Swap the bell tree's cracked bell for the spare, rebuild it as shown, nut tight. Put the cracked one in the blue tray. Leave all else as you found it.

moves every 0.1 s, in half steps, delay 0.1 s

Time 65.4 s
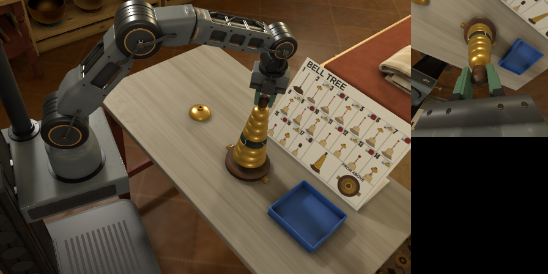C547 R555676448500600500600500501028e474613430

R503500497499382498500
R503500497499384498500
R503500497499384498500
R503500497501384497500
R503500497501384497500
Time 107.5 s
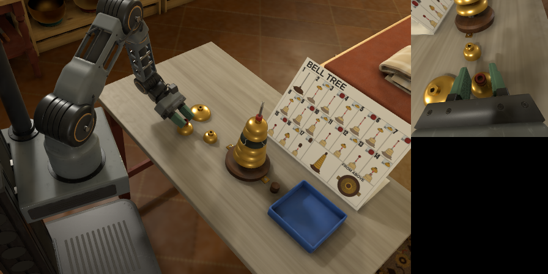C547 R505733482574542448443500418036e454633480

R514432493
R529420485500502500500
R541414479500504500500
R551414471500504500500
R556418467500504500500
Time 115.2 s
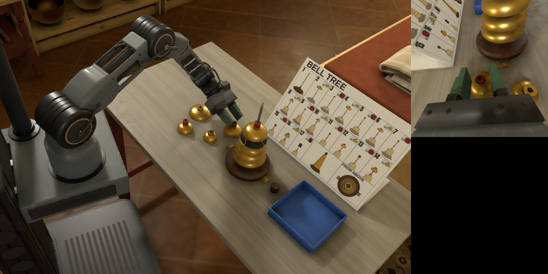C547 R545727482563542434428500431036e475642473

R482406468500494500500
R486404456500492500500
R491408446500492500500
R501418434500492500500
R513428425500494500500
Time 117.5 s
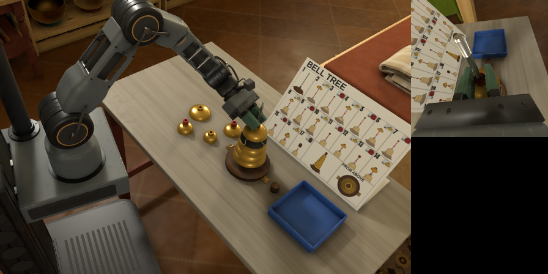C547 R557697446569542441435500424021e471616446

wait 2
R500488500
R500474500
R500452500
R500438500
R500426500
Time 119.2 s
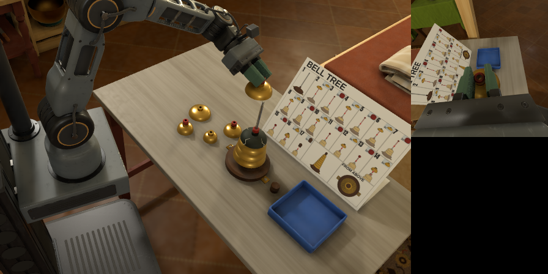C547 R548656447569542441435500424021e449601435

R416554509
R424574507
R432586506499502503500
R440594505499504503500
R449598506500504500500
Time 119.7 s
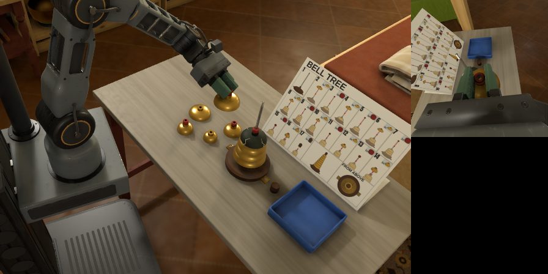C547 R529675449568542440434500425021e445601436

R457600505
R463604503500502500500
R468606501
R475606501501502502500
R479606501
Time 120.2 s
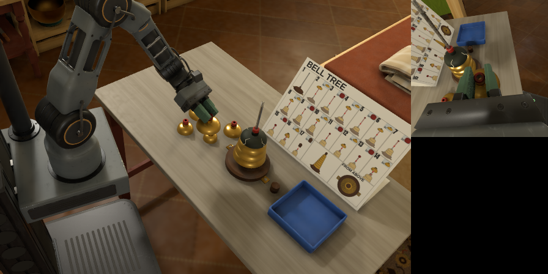C547 R520702450567542439433500426021e455609449

R484608502500502500500
R487604500
R492598501
R494584500
R496570499
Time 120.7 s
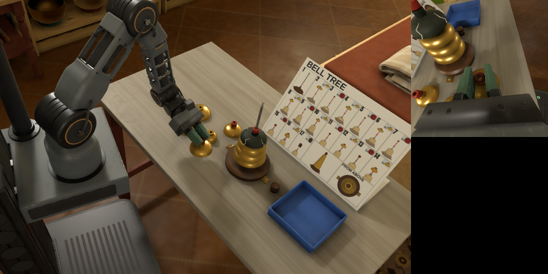C547 R517728450566542438432500427021e468626465

R498550501
R500536500
R500518500
hold
hold
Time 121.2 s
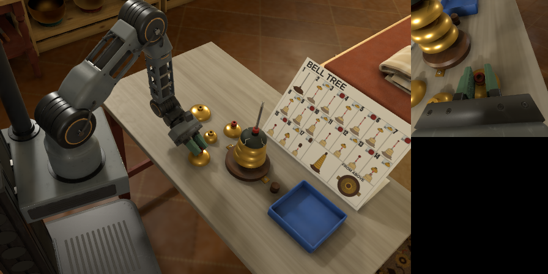C547 R517736450567542438432500427021e471632468

R500502500501500502515
R499500498
hold
hold
hold
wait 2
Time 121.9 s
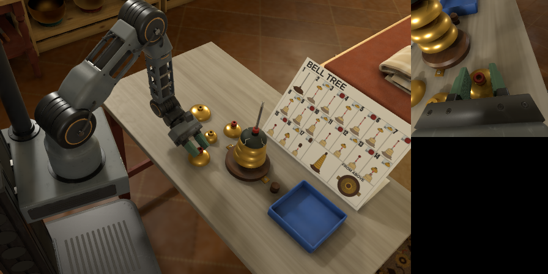C547 R517736450566542438432500427036e471632468

hold
R499486504
R498470507
R502450512
R511434517
R524420525503498501500
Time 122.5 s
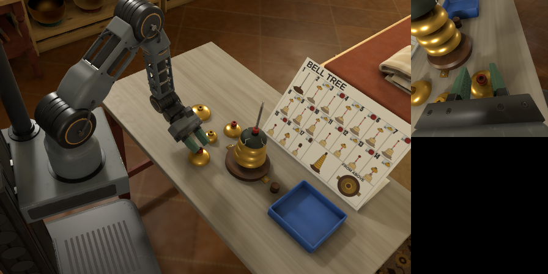C547 R517728452566542438432500427036e467624464

R537414527503498503500
R553416523504498505500
R564422517504496505500
R577434508504496505500
R587446498504496505500
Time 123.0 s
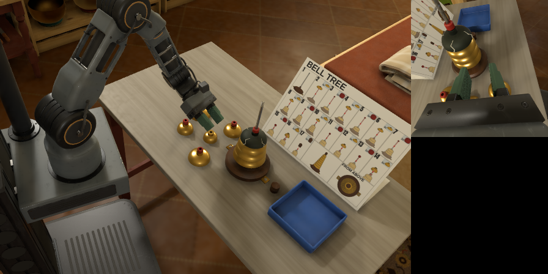C547 R530707457566547441434500425036e462614453

R591468482504498505500
R590486467
R580504458
R567514456502498499500
R548518463
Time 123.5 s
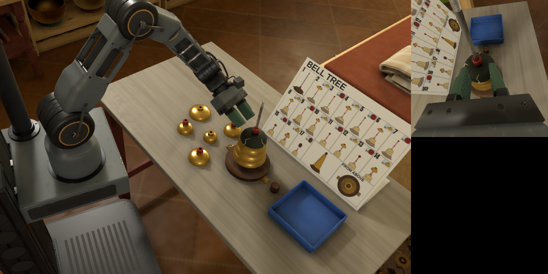C547 R552702451565550443435499424036e471616447

R531514474
R514508486
hold
hold
R500502500
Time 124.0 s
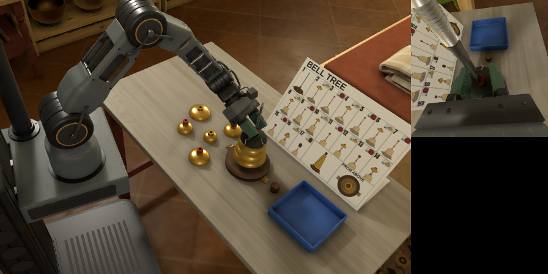C547 R558704446566550444435500424036e473618446

R500502500500500500476
hold
R501500502
hold
hold
hold
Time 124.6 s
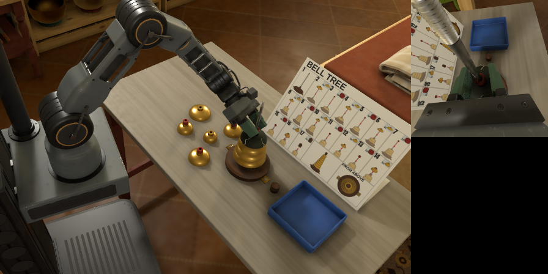C547 R558704446566550444435500424025e473618446

hold
hold
hold
R500488500
R500474500
R500452500
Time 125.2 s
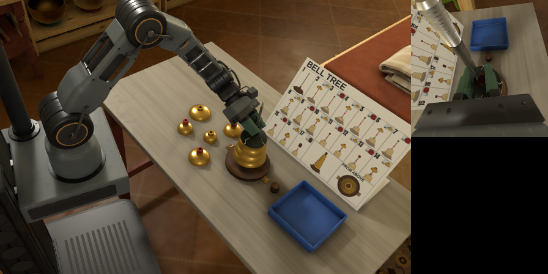C547 R558702446566550444435500424021e472617446

R498438501
R498426501
R500420500
R500416500
R500416500
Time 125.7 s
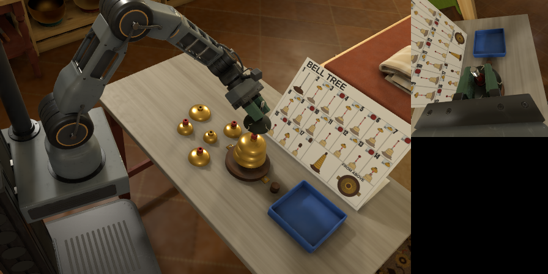C547 R558683446566550444435500424021e464610441

R500416500
R500416500
R500418500
R502424499
R509438488
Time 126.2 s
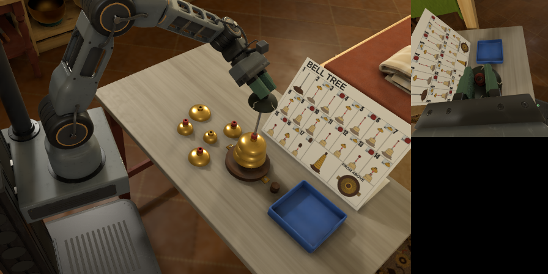C547 R558662446566550444435500424021e456605437

R518454474
R532480454499502498500
R543504437
R553524423500504500500
R555536418500506500500
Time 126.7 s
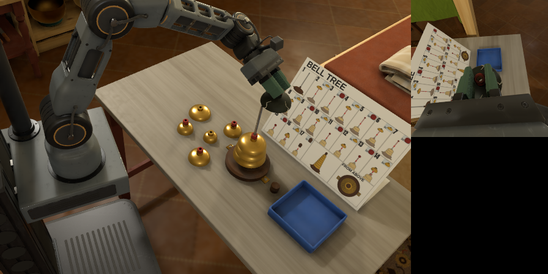C547 R566659433565550443434500425021e460605433

R555546418500506500500
R554554421500506500500
R550560422499506498500
R549566425499508498500
R547570430500508500500
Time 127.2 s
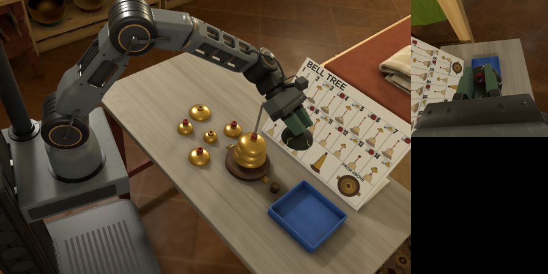C547 R580673413561550439429500429021e474613429

R546574432500508500500
R543580437500508500500
R538584441499506498500
R536590446499506498500
R532594452500506500500
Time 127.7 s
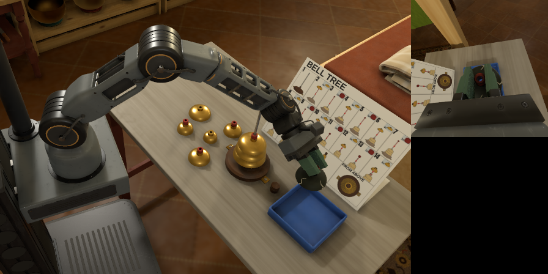C547 R591693396557550435425500434021e489628425

R528596460500506500500
R524592468
R519580476
R513568483500500500500
R507550489
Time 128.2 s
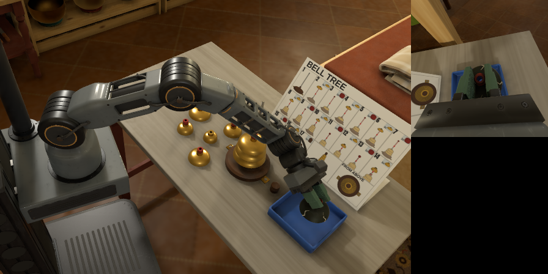C547 R597715388555550433423500437021e499644421

R504536494
R503518497
hold
hold
R499500503
hold
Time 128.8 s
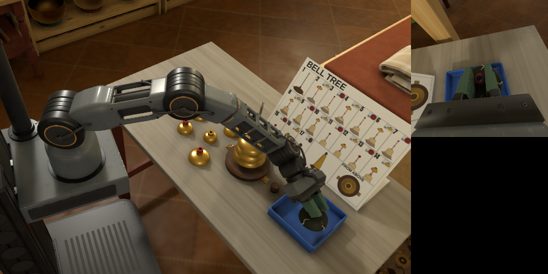C547 R598720387555550433423500437021e500648421

R498508501
R500518500
R500532500500502500500
R498540501
R499544503
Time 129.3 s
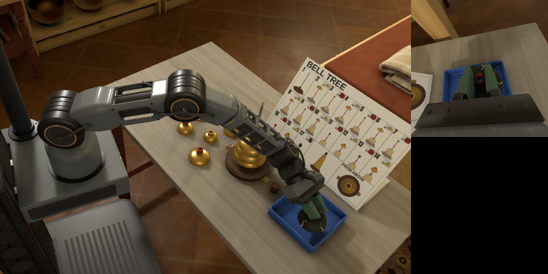C547 R598725387554550433422500437021e502652421

R498544501
R498536501
R500524500
R500512500
R500504500
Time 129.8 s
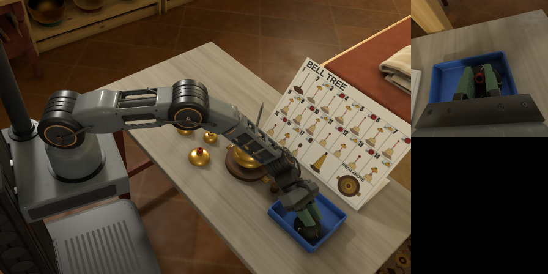C547 R598734387554550432422500437021e503658421

hold
hold
R500502500500500500515
R500500500
hold
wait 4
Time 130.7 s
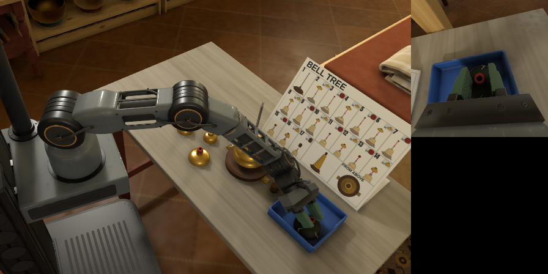C547 R598734388554550432422500437036e503658421

hold
R500494500
R500488500
R500484500
R500486500
R500490500
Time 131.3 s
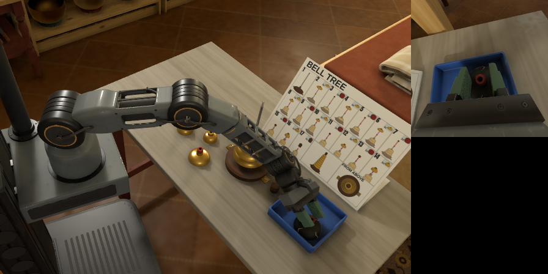C547 R598732388554550432422500437036e503656421

hold
hold
hold
R500500500500500500474
hold
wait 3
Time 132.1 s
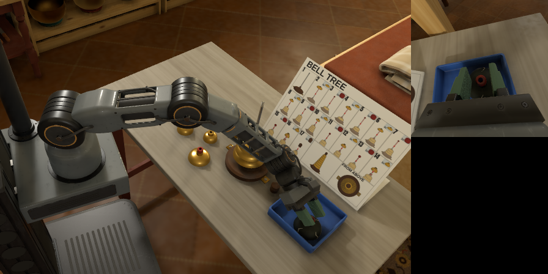C547 R598731387554550432422500437029e502656421

hold
hold
hold
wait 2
R500484500
R500466500
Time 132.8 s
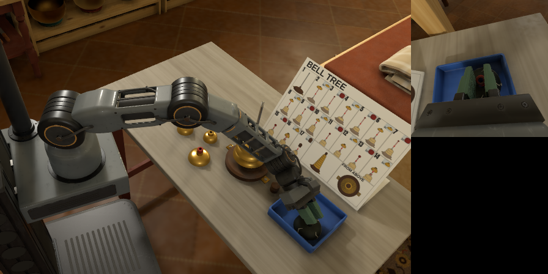C547 R598730387554550432422500437019e502655421

R499440503
R496424506
R493406511500498500500
R488398515
R484394521
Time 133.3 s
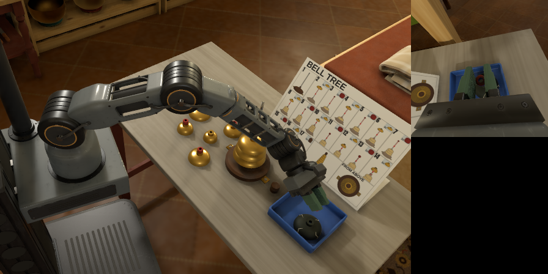C547 R596710390555550433423500436019e497640422

R480396526500498500500
R474400535501496502500
R468404541501496502500
R463410550500496500500
R459416556500496500500
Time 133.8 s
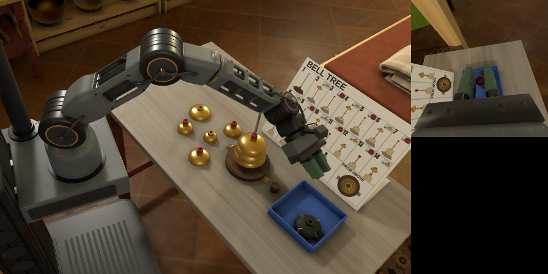C547 R589684399557550435425500434019e484622425

R453424564500496500500
R449434570500496500500
R443444576500494500500
R440454579501494502500
R436466583501494502500
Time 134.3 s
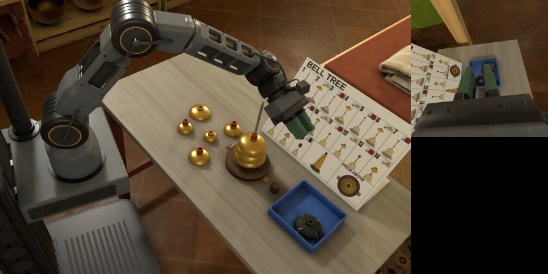C547 R575667417561550438428500430019e469610430

R438476586500494500500
R436486587500492500500
R434494588500492500500
R432504589500494500500
R434512588501494502500
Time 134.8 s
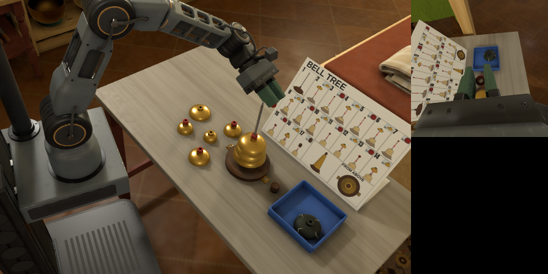C547 R558664440565550442433500426019e456604435

R434520588501492502500
R435524585500492500500
R435532585500494500500
R437538585500494500500
R439544584500492500500
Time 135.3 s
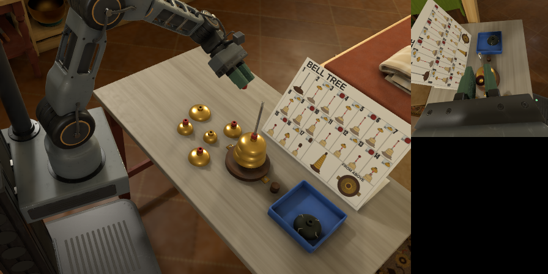C547 R541670462568550446438500422019e451604441

R438548582500492500500
R440552581501494502500
R441554579501494502500
R445558576500494500500
R446562573500494500500
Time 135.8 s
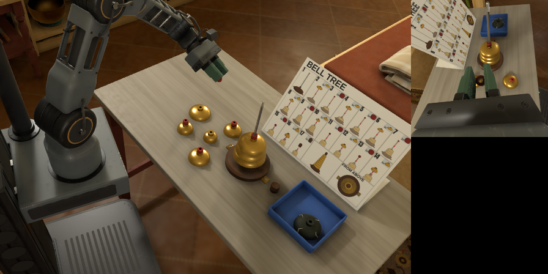C547 R525683482571550451443500418019e450608453

R448568572500494500500
R449572570
R451576565500496500500
R454578561501496502500
R459582557501496502500
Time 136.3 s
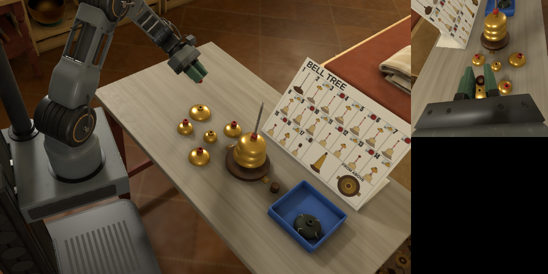C547 R512702500573550453446500416019e450618469

R466586553500496500500
R475586541
R485580529
R497564514
R503544503
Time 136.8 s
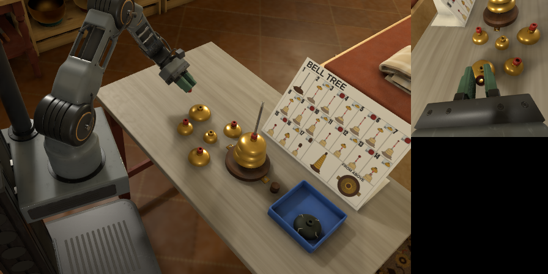C547 R507723510574549454447500415019e450633482

R504522499
hold
hold
hold
R511492494
R522484485
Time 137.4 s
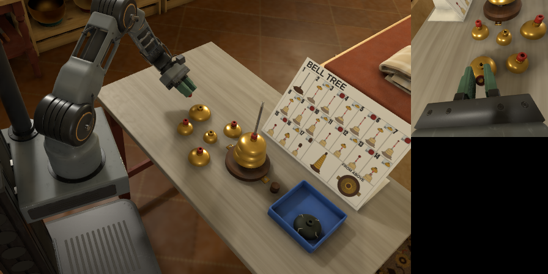C547 R508725509574550455448500415019e451635483

R538482476
R547492470
R542520474
R528546483
R514552493
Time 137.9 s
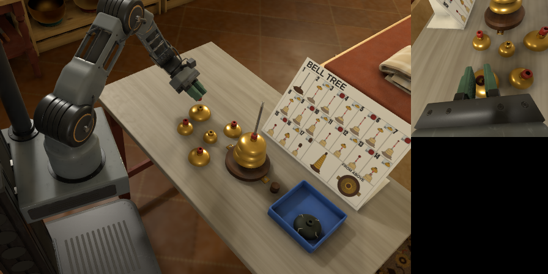C547 R517727503574550454447500415019e457635481

R506540498
R501522497
hold
hold
R500502500501500502517
R500500500
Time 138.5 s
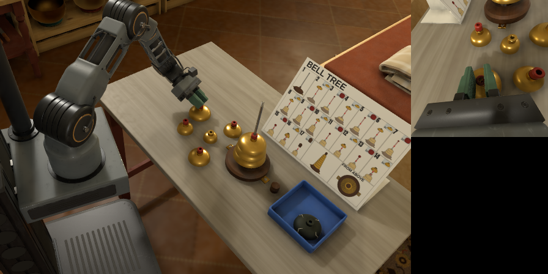C547 R518733503574550455448500415019e458639482

hold
hold
hold
hold
hold
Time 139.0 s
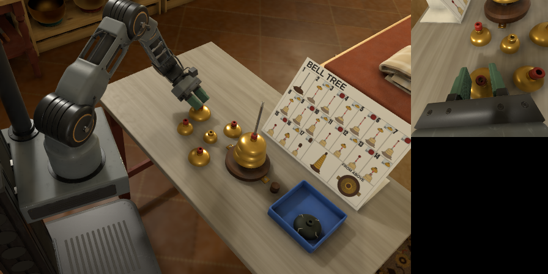C547 R518733503574550455448500415036e458639482

hold
R500506500498500494500
R500510500495500491500
R498514501494498489500
R497512499495498491500
R497508499495500493500
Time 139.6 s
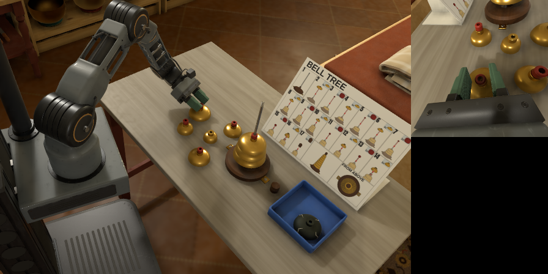C547 R518735503577544454448500414036e458643484

hold
hold
R500500500
R500500500500500500476
hold
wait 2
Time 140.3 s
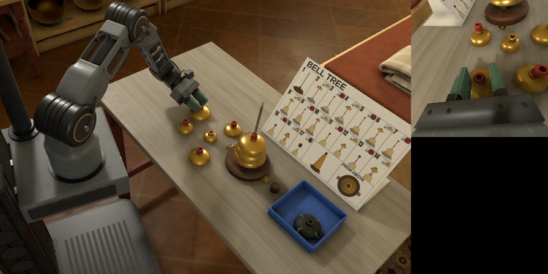C547 R518735503578542453448500415033e458644485

hold
hold
hold
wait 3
R502488499
R502472499501500502500
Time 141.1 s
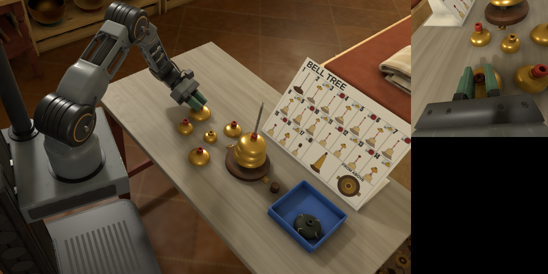C547 R518735503578542453448500415021e458643485

R503452497
R505438492
R511422483
R516410475500502500500
R523404468500504500500
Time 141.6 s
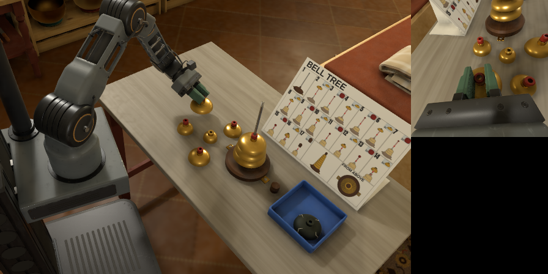C547 R519720501577543453448500415021e456630477

R529402462499504498500
R532404454499504498500
R535406449500506500500
R536410446500508500500
R538412446500508500500
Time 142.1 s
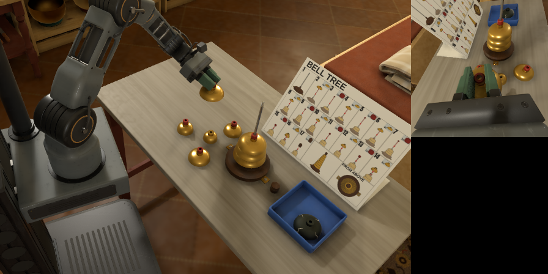C547 R527695489575543450445500417021e455615462

R541414443499506498500
R542416440499506498500
R543420437500506500500
R545420437500508500500
R546424434
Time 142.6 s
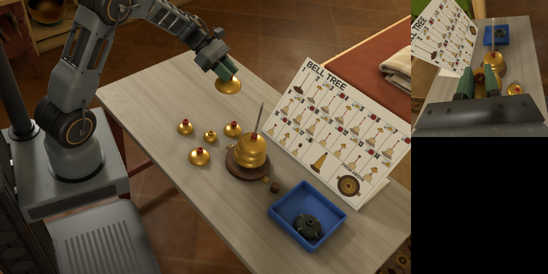C547 R538674474572543446440500420021e453607448

R548426434499506498500
R549430431500506500500
R551436430500506500500
R547452432
R543470437499502498500
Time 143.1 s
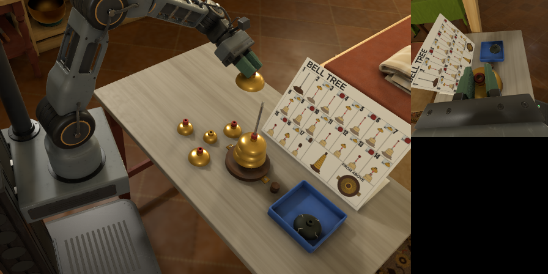C547 R551656456569543442436500424021e453604438

R535502449
R524532466
R513554483
R504560494
R500552500
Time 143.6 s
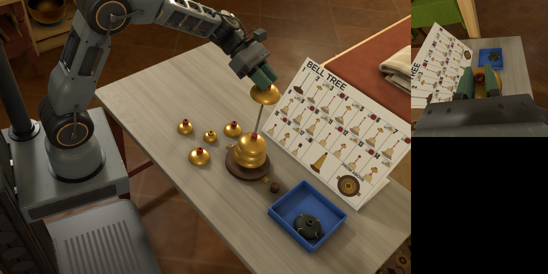C547 R558661446569542441435500424021e457605438

R498536501
R498518501
hold
R500500500
hold
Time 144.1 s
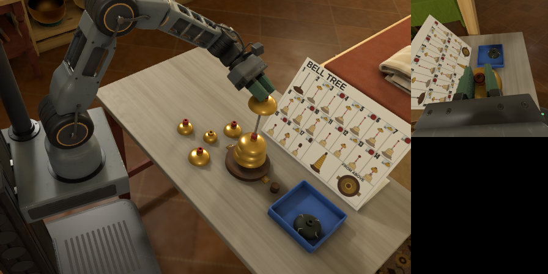C547 R557668446569542441435500424021e459606439

hold
R500502500
R500504500
R500506500
R498508501
R498510501
R500510500
